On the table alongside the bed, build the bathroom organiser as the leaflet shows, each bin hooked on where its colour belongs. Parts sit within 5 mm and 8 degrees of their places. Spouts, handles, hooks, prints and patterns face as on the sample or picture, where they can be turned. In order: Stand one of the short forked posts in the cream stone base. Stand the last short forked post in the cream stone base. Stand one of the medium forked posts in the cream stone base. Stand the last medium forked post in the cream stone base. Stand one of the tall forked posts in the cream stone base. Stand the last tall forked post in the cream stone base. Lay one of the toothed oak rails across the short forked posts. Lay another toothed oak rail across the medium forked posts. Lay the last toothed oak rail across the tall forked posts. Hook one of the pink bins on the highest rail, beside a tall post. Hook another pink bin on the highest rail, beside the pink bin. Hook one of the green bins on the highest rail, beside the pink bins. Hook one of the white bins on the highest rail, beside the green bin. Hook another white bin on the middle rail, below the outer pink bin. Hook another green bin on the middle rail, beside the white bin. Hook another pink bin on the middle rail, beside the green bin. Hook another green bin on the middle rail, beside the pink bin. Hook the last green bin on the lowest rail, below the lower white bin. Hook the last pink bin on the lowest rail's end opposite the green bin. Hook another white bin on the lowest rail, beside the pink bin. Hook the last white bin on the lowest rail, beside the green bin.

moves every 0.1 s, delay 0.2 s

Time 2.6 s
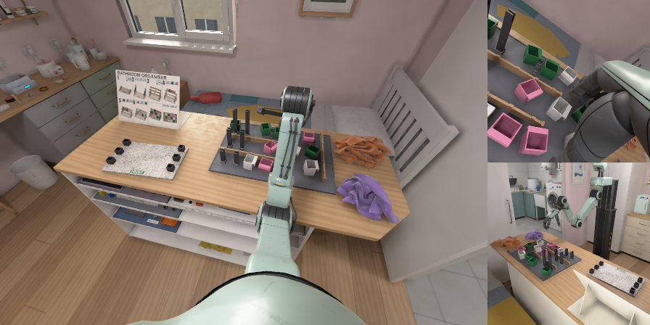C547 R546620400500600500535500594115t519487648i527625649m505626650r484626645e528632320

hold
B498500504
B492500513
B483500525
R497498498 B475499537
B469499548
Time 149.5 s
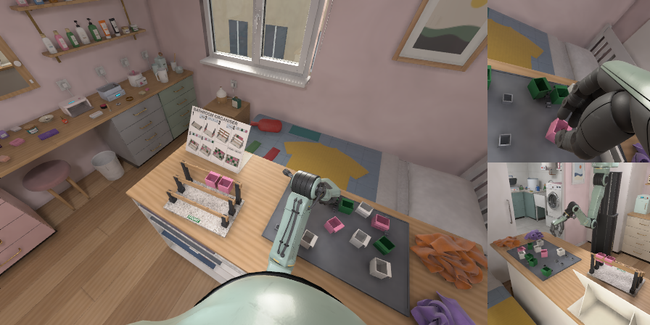C547 R580665356506600503590493543014t520540649i531573649m508573650r487548579e523662274

R535500488499518499500
R535500488499518499500
R534501488500519499500
R535501488500519499500
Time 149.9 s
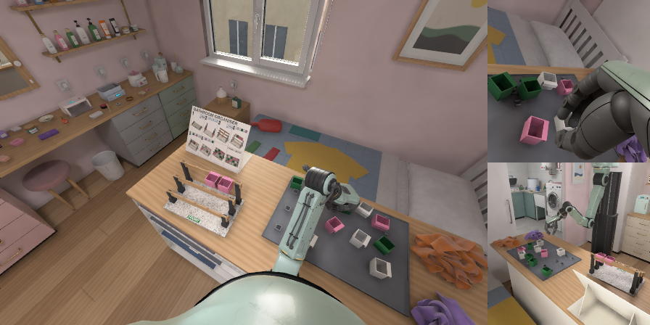C547 R596665351507600501598493516014t520540649i531573649m508573650r487548579e528659279

R535500488500518499500
R535500488500518499500
R535500488500519500500
R534501488499519500500
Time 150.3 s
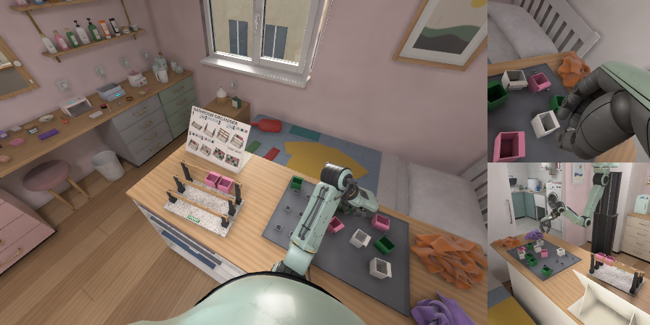C547 R612665345508600500599492488014t520540649i531573649m508573650r487548579e535656283

R534501488499518499500
R535501488500518499500
R535500488500518499500
R535500488500518499500
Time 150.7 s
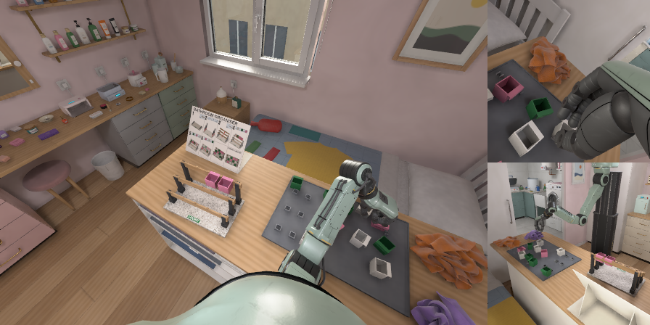C547 R627665340507600497591492460014t520540649i531573649m508573650r487548579e544650289

R535501488500519500500
R535501488499519500500
R535501488499518499500
R534501488500518499500
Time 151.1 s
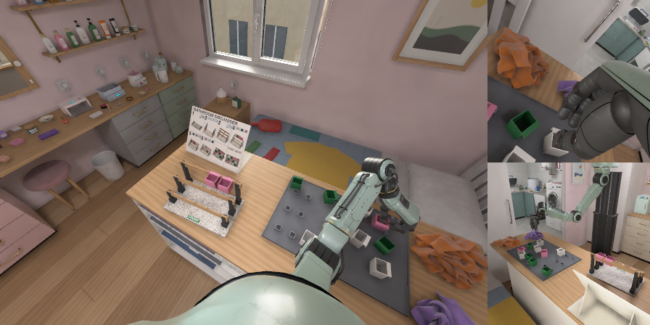C547 R643666334506600495576492436014t520540649i531573649m508573650r487548579e556641294

R531501489500516499500
R528502490500514500500
R524504491500513500500
R519505493500510499500
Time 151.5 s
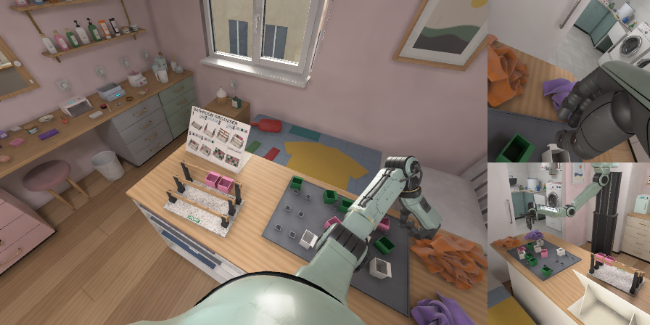C547 R657667329505600492557491418014t520540649i531573649m508573650r487548579e569628299

R512506495500506499500
hold
R500500500
R499499500500500500500
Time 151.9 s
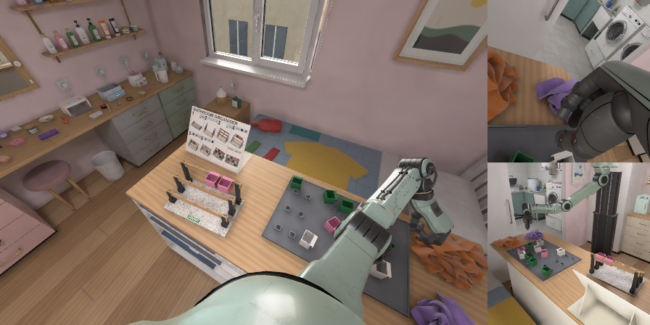C547 R664669326504600492545491411014t520540649i531573649m508573650r487548579e577616301

R500500500
hold
hold
R500501500
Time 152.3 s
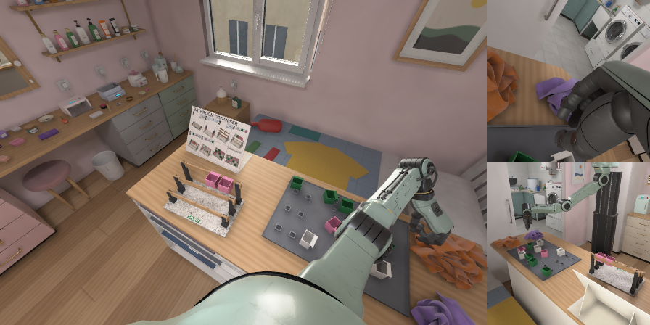C547 R664669326504600492545491411014t520540649i531573649m508573650r487548579e578616301

R499506500e500507500
R499514500e500515500
R500521500e500520500
R501525501e500521500
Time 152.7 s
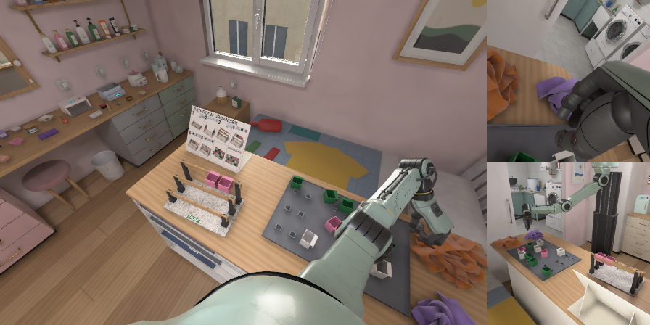C547 R664669326504600492545491411014t520540649i531573649m508573650r487548579e578615302

R500526500e500522500
R500522500e500521500
R500519500e500521500
R500519500e500521500
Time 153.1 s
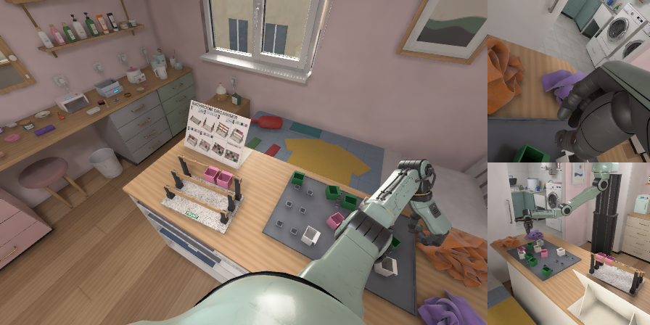C547 R664671326504600492545491411014t520540649i531573649m508573650r487548579e578614301

R500521500e500521500
R500521500e500521500
R500520500e500521500
R500519500e500521500
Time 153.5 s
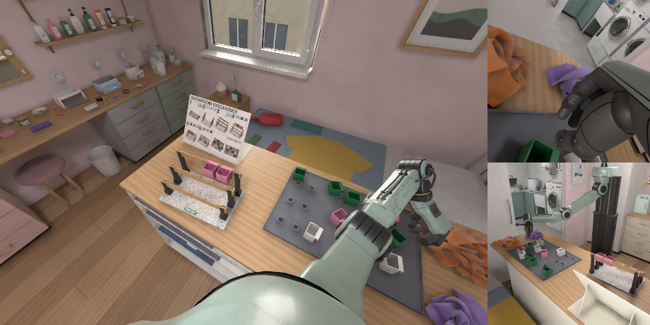C547 R664671326504600492545491411014t520540649i531573649m508573650r487548579e578614301

R500515500e500521500
R500508500e500514500
hold
hold
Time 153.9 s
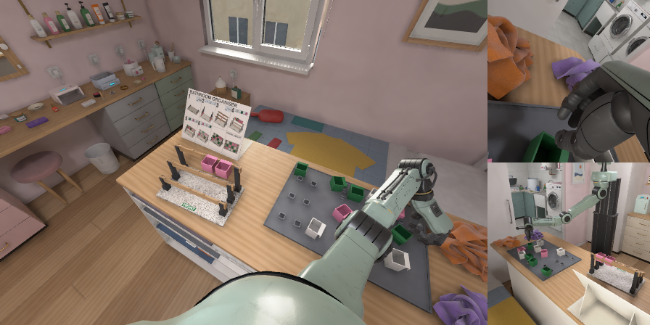C547 R665669326504600492545491411014t520540649i531573649m508573650r487548579e578615301

hold
hold
hold
R499510500
R499519500501501500500
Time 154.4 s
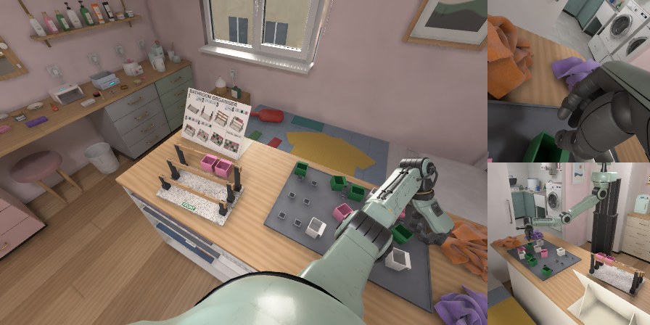C547 R665669326504600492545491411014t520540649i531573649m508573650r487548579e578615302

R499521501
R500519501t500501500m500499500
R500515501t500505500i500496500m500495500
R500510500
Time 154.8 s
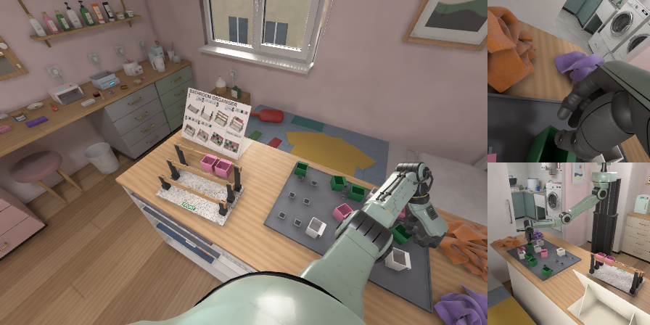C547 R664675326504600493545492411014t520540649i531573649m508573650r487548579e578615302

R499505500t500504500m500495500
Rt500504500i500496500m500495500
R500501500t500504500m500495500
Rt500502500i500496500m499500500
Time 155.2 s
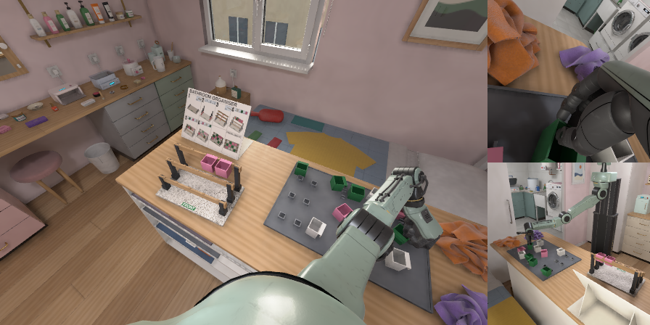C547 R664680327504600493545492411005t520544649i531569650m508568650r487548579e578614302

Rt500499500i500496501
Ri500496500
Rt500504499i499500499m500497499
Rt501510497i499498498m500495498r500501498
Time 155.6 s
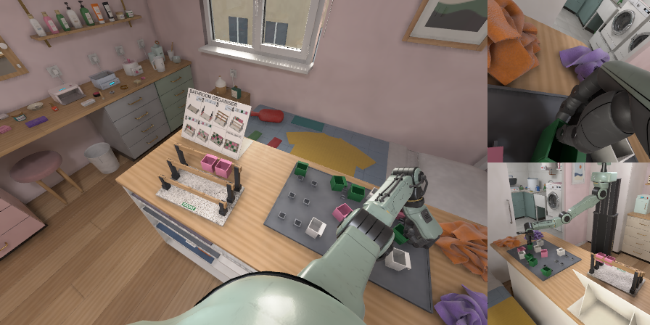C547 R664680327504600493545492411002t519545649i531566650m508566650r487548579e579614302

R500494500t501515495i498496498m500493497r500500496
R500482500t501514495i499494498
R499469501500499500500r500500497
R498456503500498500500r500500497
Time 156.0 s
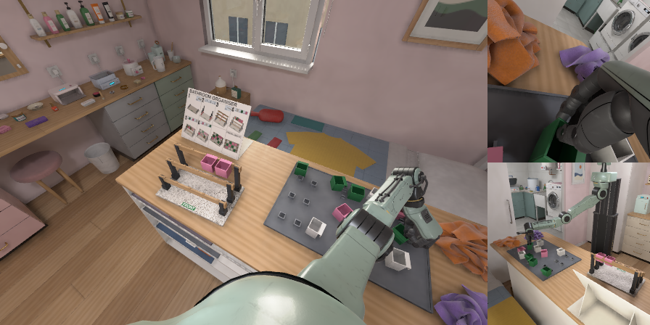C547 R664679327504600493545492411000t520547648i531565650m508565650r487549578e578614302

R493451509500495500500r500500497
R487453518499491501500m499494497r500501497
R481460527499487501500r500501497
R478466533500484500500
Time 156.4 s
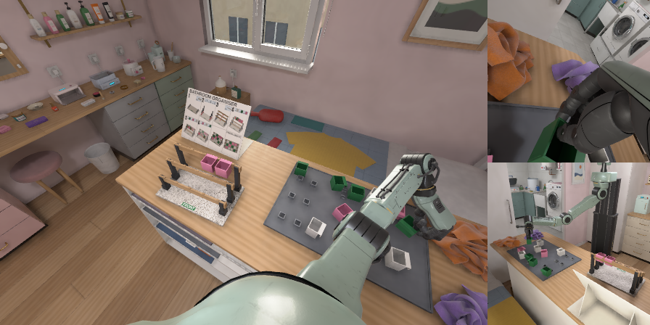C547 R663662329505600493548492413000t520548648i531565650m508565649r487548573e576617302

R474474535500482500500r500501497
R472479535500481500500
R472482533500482500500
R472484532500482500500r500501498
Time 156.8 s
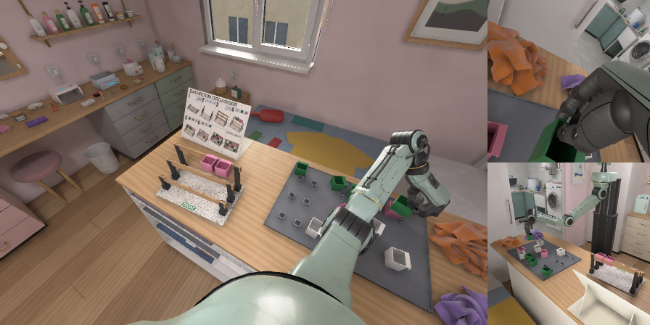C547 R654646342506600494567492426000t520548648i531565650m508565649r487550570e570620307

R471486532500482500500
R469487531500482500500
R469488530500481500500
R468489529500481501500
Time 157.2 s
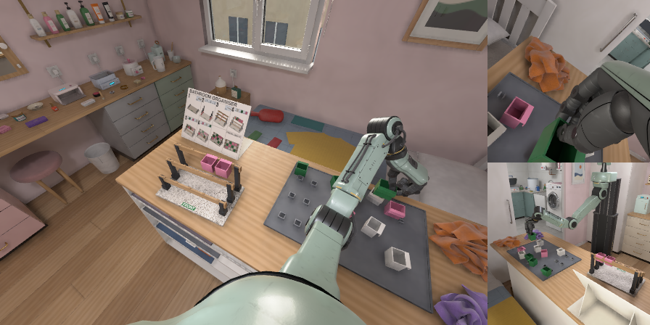C547 R641639356507600496585491448000t520548648i531565650m508565649r487551567e561624311

R467489528500482501500
R467490527501482500500
R466491525501482500500
R465491525500482500500
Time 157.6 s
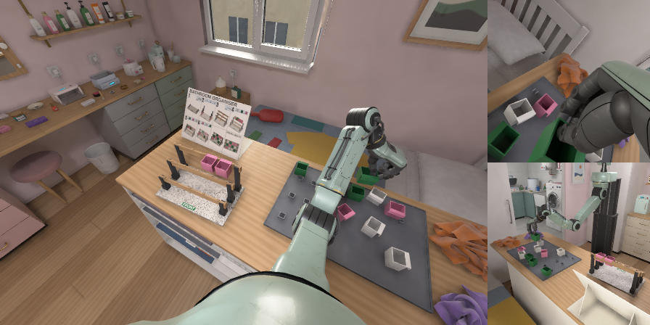C547 R627634370508600498596491474000t520548648i531565650m507565649r487551567e553627314

R465490524500482500500
R465491523500481501500
R464491521500481501500
R463492520501482501500
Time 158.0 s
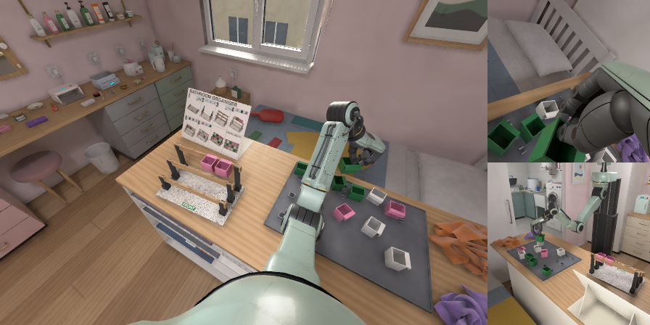C547 R612630381509600500600491502000t520548648i531565650m507565649r487551567e545629316

R463492520501482500500
R463492519500482500500
R462492518500482501500
R462492516500482501500
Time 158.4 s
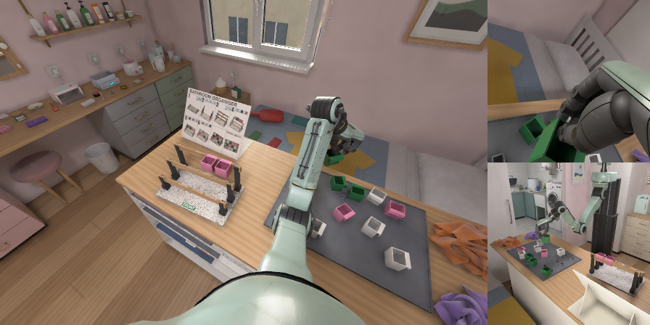C547 R595626390509600503595491530000t520548648i531565650m507565649r487551567e539631317

R461492515500481500500
R461493514501481500500
R461493513501482501500
R461493512500482501500
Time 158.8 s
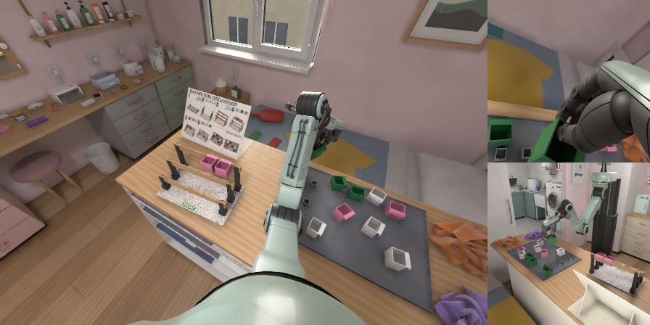C547 R578623398508600505583491556000t520548648i531565650m507565649r487551567e533631319

R461494511500482501500
R460494510500482501500
R460494509500482500500
R460494508500481500500
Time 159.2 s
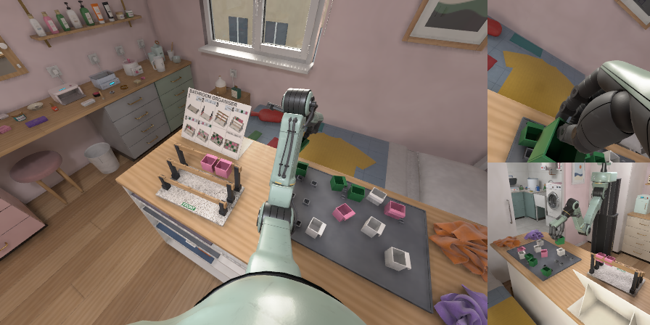C547 R560620403506600507564491576000t520548648i531565650m507565649r487551567e528632320

R459494506500481501500
R459494505500482501500
R460494505500482501500
R460494504500482501500
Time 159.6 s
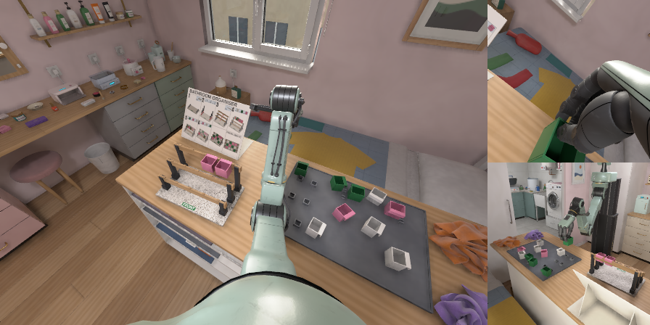C547 R542617407504600508540491591000t520548648i531565650m507565649r487551567e523631321

R459495502500481501500
R459495501500481501500
R460495500500482501500
R460496499500482500500
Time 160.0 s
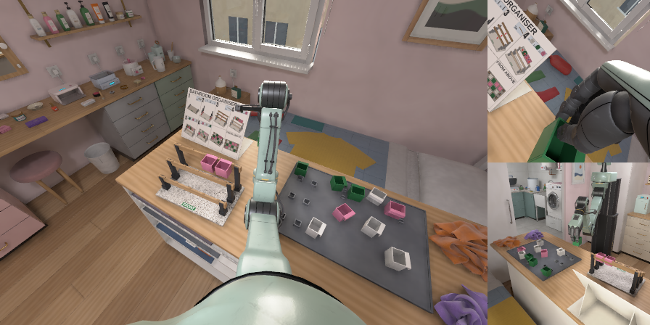C547 R524615409501600509513491599000t520548648i531565650m507565649r487551567e518630323

R460497499500482500500
R460497498500482501500
R460497496500482501500
R460497495500482501500
